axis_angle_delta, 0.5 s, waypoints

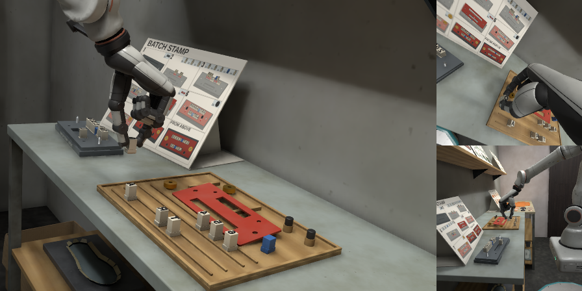R 470 -159 106, -8 -1 -100, 100 -3 -8, 0, tips 29 50 177, 30 84 178, 7 58 91, -14 53 83, -30 53 77. Base. Camera 15 -1037 388, 58 76 -27, 81 -58 12

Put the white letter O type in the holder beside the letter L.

position: 2.4 18.1 0.2; rotation: 0.29 0.45 -0.85 2.1; gripper: 0.0; thumb: 0.1 0.4 -0.1; index: 0.0 -0.4 -0.1; middle: 0.0 0.0 0.0; ring: 0.0 0.0 0.0; little: 0.1 0.0 0.1
base: 0.0 0.0 0.0
